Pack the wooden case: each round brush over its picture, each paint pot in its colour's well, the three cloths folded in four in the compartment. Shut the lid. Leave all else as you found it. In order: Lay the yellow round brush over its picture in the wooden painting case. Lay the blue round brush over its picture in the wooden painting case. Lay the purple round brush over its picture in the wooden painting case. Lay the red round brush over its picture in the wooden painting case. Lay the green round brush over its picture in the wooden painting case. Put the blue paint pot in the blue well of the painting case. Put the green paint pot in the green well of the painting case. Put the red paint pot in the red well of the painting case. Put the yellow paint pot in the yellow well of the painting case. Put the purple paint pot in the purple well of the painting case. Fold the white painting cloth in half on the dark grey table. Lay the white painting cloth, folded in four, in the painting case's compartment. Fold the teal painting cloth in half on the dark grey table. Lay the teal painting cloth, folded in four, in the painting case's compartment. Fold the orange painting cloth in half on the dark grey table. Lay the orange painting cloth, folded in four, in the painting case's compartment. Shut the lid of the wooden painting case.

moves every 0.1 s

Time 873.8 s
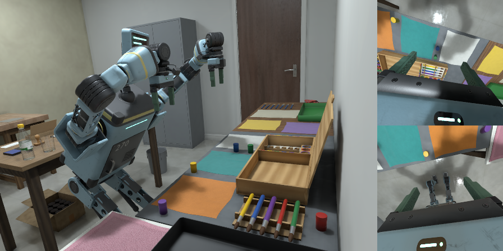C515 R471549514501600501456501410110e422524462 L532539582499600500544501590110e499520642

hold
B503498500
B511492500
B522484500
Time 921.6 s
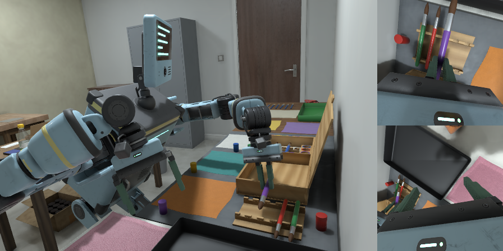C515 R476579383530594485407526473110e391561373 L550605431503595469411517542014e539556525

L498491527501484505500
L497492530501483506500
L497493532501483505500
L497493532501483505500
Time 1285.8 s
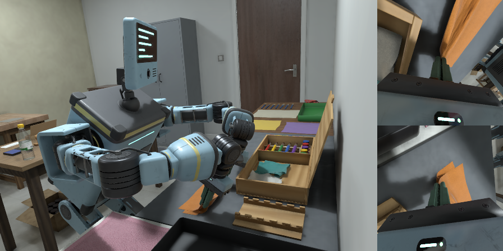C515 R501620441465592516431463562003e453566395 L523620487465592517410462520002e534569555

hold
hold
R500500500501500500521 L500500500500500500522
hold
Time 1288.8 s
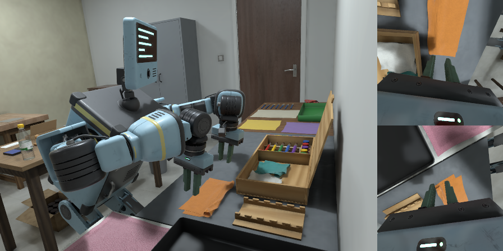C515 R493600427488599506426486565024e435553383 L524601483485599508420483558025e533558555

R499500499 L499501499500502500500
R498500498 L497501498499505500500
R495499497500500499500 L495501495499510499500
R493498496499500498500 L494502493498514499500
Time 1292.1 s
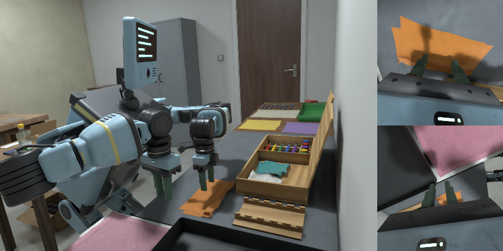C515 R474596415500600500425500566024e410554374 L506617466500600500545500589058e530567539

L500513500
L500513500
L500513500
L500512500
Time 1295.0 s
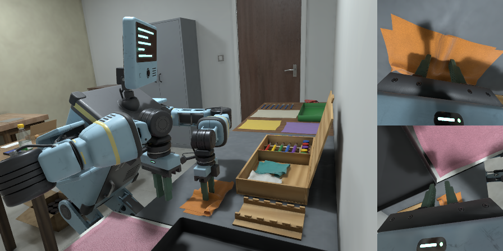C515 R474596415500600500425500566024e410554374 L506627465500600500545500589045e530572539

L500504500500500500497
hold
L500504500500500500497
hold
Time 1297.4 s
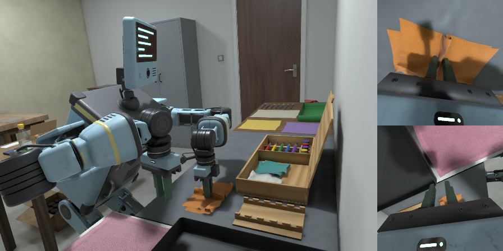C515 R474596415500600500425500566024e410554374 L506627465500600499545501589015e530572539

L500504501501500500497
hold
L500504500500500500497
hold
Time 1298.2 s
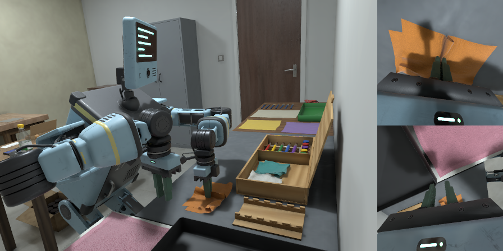C515 R474596415500600500425500566024e410554374 L506627465500600500546500589003e530572539

hold
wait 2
L500504501500500500507
hold
hold
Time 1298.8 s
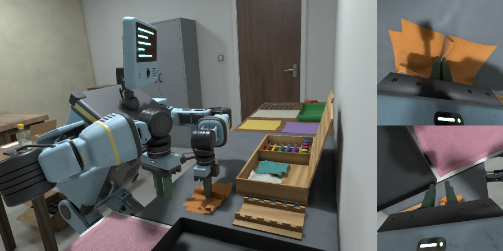C515 R474596415500600500425500566024e410554374 L506627465500600499546501589003e530572539

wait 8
L500501500500500500490
hold
L500499501
L500495501501500500500
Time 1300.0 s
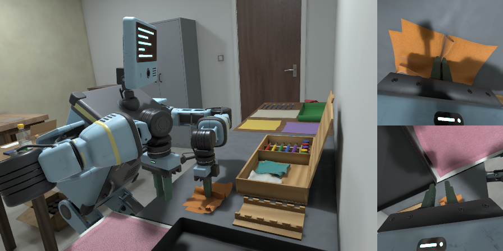C515 R474596415500600500425500566024e410554374 L506626465500600499546501589002e530572539

L500490500
L500486499
L500484500
L500482500
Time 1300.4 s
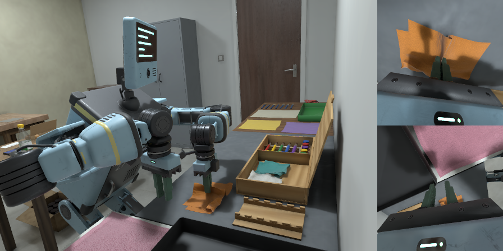C515 R474596415500600500425500566024e410554374 L506621465500600500546500589002e530569539

L500480500
L500479500
L500479500
L500478500
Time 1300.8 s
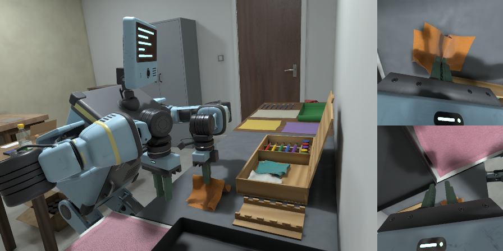C515 R474596415500600500425500566024e410554374 L506612465500600500546500589002e529565539

L500479500
L500478500
L500478500500499500500
L500479500
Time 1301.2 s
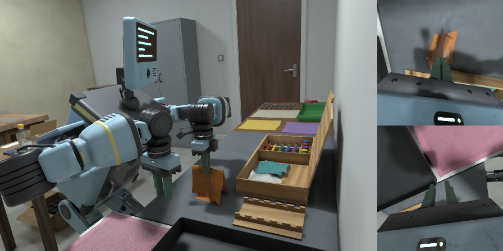C515 R474596415500600500425500566024e410554374 L506603465500600500546500589002e529560538

L501479500
Re500500500 L501479500e497480501
L502478500e496475503
L503478501e496479503
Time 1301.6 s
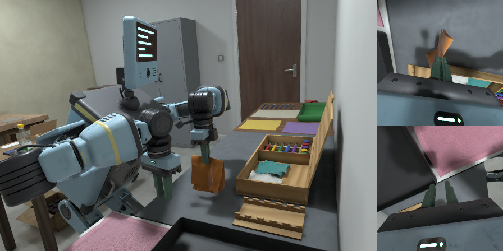C515 R474596415500600500425500566024e410554374 L506592465500600500545500589002e527552538

L503480501
L503480501
L503478501e495482501
L504479502e494478503
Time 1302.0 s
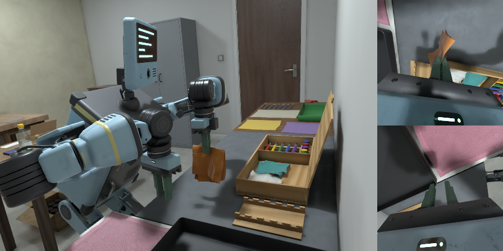C515 R474596415500600500425500566024e410554374 L508583466500600500545500589002e526545539

L504480502e494481501
L504483501
L503486501
L502489501
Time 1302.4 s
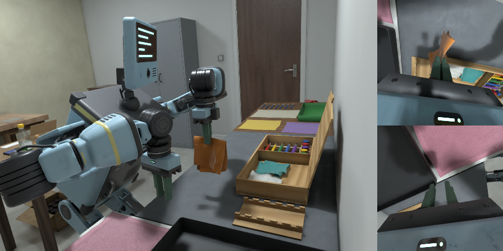C515 R474596415500600500425500566024e410554374 L509575466500600500545500589002e524539540

L501492501
L501495500
hold
hold
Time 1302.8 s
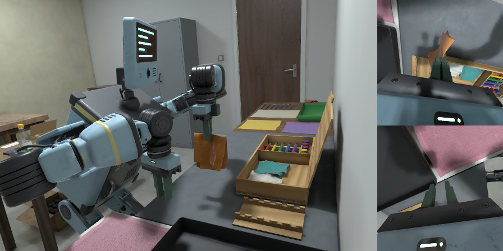C515 R474596415500600500425500566024e410554374 L510573467500600500545500589002e523538540

hold
hold
hold
hold
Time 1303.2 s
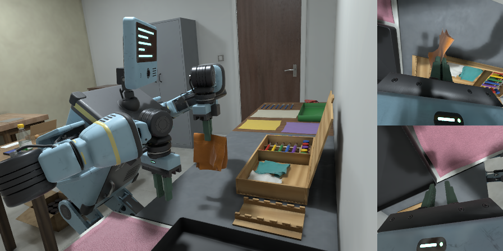C515 R474596415500600500425500566024e410554374 L510573466500600500545500589002e523538540

hold
hold
hold
hold
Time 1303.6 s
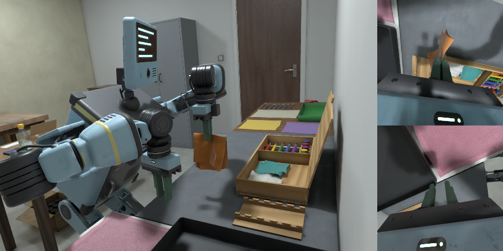C515 R474596415500600500425500566024e410554374 L510573466500600500545500589002e523538540

hold
L501500500
L503500500
L506500500
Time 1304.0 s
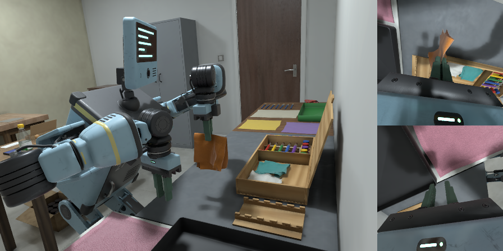C515 R474596415500600500425500566024e410554374 L510573466500600500545500589002e523538540

L508501501
L511501501
L515500500
L517500500499500501500
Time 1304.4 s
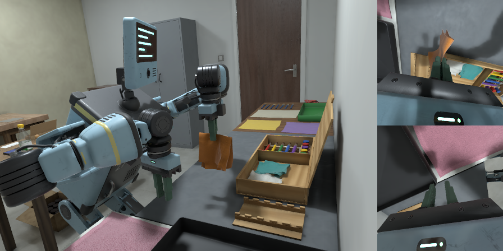C515 R474596415500600500425500566024e410554374 L515573466500600500545500589002e524539540

L518501501
L518501501
L518501500499500500500
L519501500
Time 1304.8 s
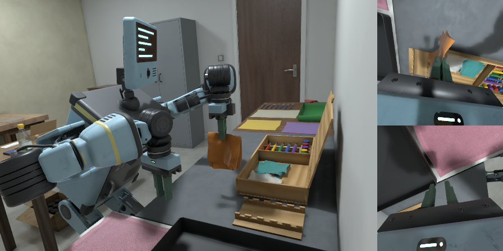C515 R474596415500600500425500566024e410554374 L523574466499600499545502589002e525541541

L519501501
L518500501499500500500
L518500500
L519501500
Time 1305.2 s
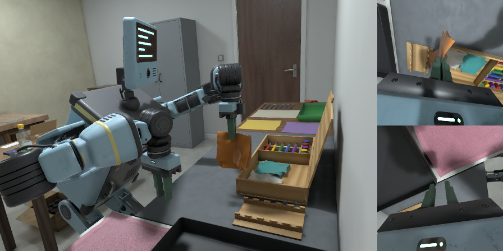C515 R474596415500600500425500566024e410554374 L531574466498600497545503589002e525542541

L518501501499501500500
L518501501
L518501501499500500500
L518501500
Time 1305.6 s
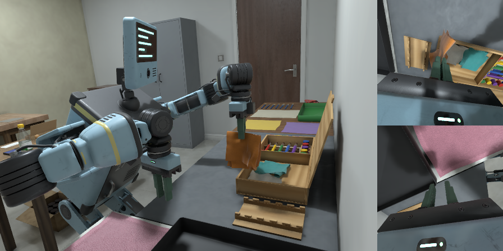C515 R474596415500600500425500566024e410554374 L538574466498600496546504589002e525543540

L519501500499500500500
L518501501
L518503501499500501500
L518505501
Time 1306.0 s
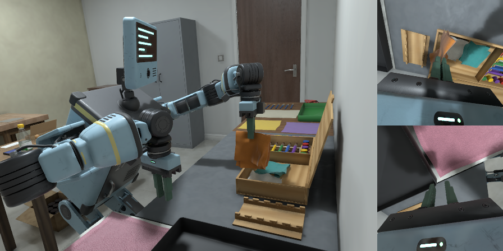C515 R474596415500600500425500566024e410554374 L547575466497600495546506589002e525544538

L517507502498500500500
L514510502498500500500
R500500500 L512512503498500501500
L510514503498500501500
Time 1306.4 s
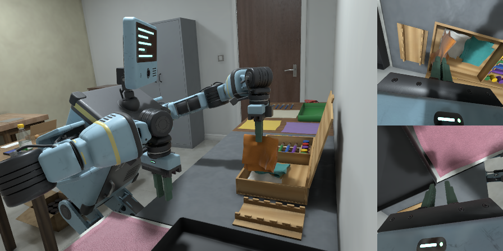C515 R474596415500600500425500566024e410554374 L554579467496600492546509588002e526547538

L508516504498500501500
L506517504498500501500
L505517504497500501500
L505517505497500501500
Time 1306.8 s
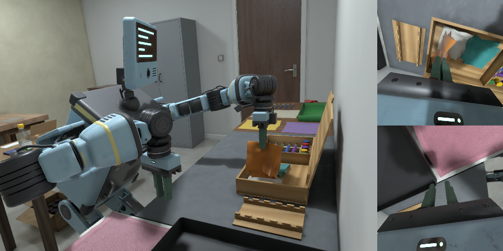C515 R474596415500600500425500566024e410554374 L557586468494599490546512588002e529551542

L505516506497500501500
L505515508497500502500
L504514509497500502500
L505513511497500502500
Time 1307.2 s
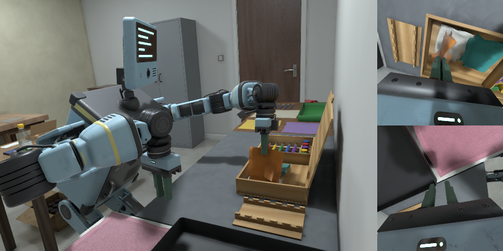C515 R474596415500600500425500566024e410554374 L559593472492598485545517588002e531556548

L506510513497500501500e504506518
L506509514497500502500e503503518
L506508514496500502500e503507519
L507508514496500502500e503507517
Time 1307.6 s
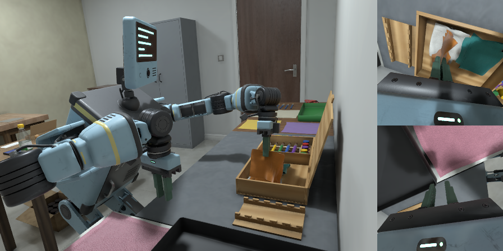C515 R474596415500600500425500566024e410554374 L562597477489598481544522587002e533559556

L507507515497500501500e502506517
L507507515497500501500
L506507514496500502500
L507507514496500502500
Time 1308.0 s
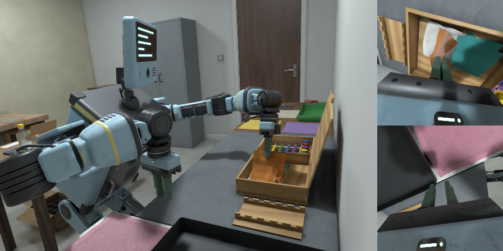C515 R474596415500600500425500566024e410554374 L566601484487596475544529585002e534562563

L507507515497500502500
L506507514497500502500
L506507514496500502500
L507508515496500502500
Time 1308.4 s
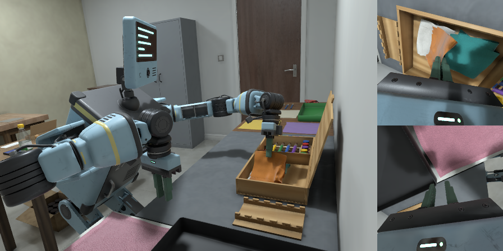C515 R474596415500600500425500566024e410554374 L569604490484594470543534584002e535565570

L507508515496500502500
L507508514496500502500
L506508514497500501500
L507507514497500501500
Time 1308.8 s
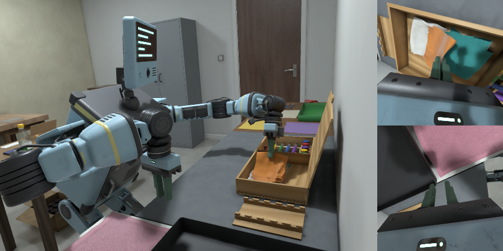C515 R474596415500600500425500566024e410554374 L572607496481592464542540582002e534569575

L507508514497500502500
L507508515497500502500
L506508514497500501500
L506508514497500501500
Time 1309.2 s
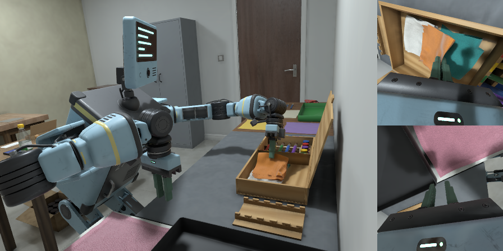C515 R474596415500600500425500566024e410554374 L575611502479589460541545580002e534572580

L506508514496500502500
L507508514
L507508514499500501500
L506507513499500500500
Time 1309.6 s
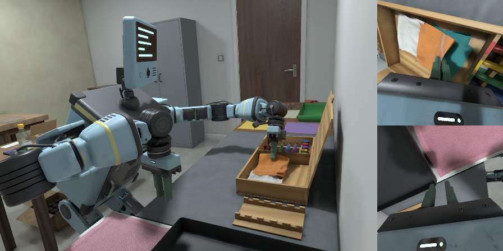C515 R474596415500600500425500566024e410554374 L578614509477587457540549578002e533574583

L505506512499500500500
L504504509
L502502505
L501501502
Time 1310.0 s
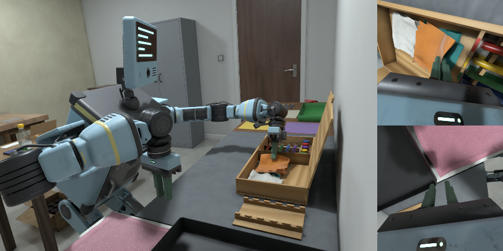C515 R474596415500600500425500566024e410554374 L580616512477587456540550577002e533575585

hold
hold
hold
L500500499500500500519
hold
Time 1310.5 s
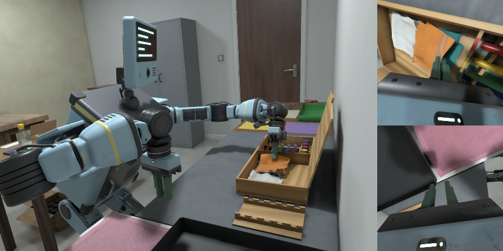C515 R474596415500600500425500566024e410554374 L580616512477587456540549577004e533575585

hold
hold
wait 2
L500499501
L500498501
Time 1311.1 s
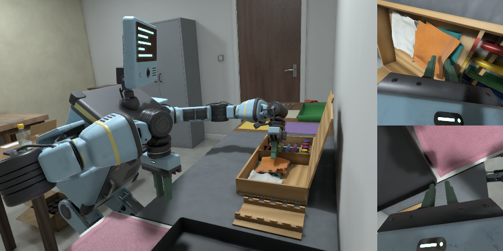C515 R474596415500600500425500566024e410554374 L580616512477587456540549577021e533575585

L501495503
L502492504
L503488506
L504484507
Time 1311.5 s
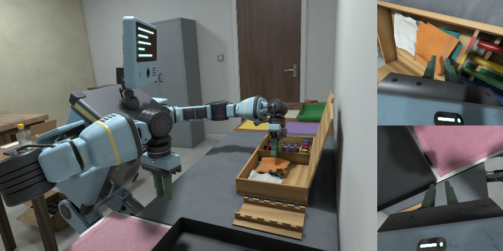C515 R474596415500600500425500566024e410554374 L581613514477587456540549577021e533574585

L504482507501499500500
L503483504503497499500
L503484502505495497500
L503484501507494496500
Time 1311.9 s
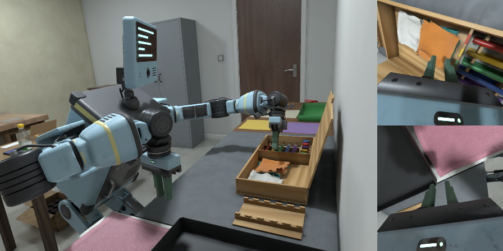C515 R474596415500600500425500566024e410554374 L583605516481589459537545581021e533570585

L503485500508493496500
L502485498508493497500
L502484498507493497500
L503484499507492496500
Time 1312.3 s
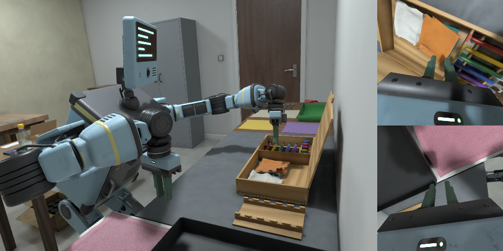C515 R474596415500600500425500566024e410554374 L584598516490594468531534589021e533564583

L503486499507493496500e500484495
L501489498506495497500
L501493499504497498500
hold
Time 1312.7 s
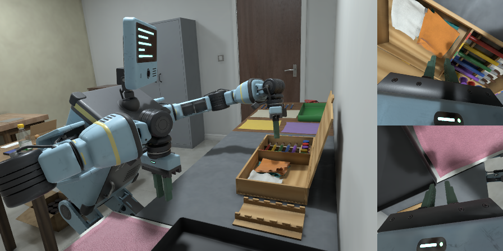C515 R474596415500600500425500566024e410554374 L585593515497597476525524594021e533559581

hold
hold
hold
L501497499499498500535
L503493498498495499500
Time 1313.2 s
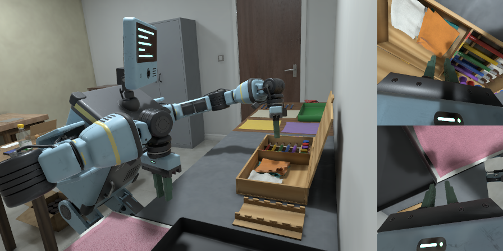C515 R474596415500600500425500566024e410554374 L585593515498597476524524594021e533559581

L506485496496491498500
L509479494495488497500
L511476493494486496500
L511477493494486496500
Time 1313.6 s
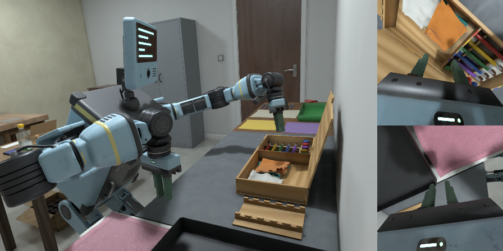C515 R474596415500600500425500566024e410554374 L589585513506595469508531595056e532556581

L511477494494486497500
L511477494494486497500
L511477494494486496500
L511476493494486496500
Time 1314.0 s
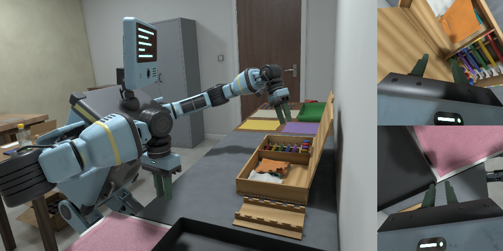C515 R474596415500600500425500566024e410554374 L593575510518591463489539591056e532553581

L511477493495486496500
L511477494495486496500
L511477495494486496500
L511479495494486497500
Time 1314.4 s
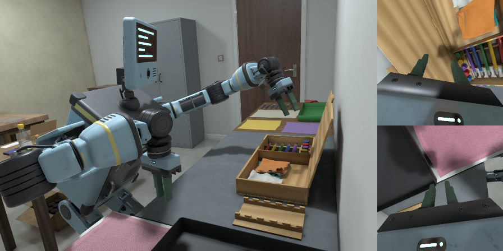C515 R474596415500600500425500566024e410554374 L598566507529587461475547585056e531549578

L511481495494486497500
L512483494494486496500
L513484494494486496500
L514484492493487496500
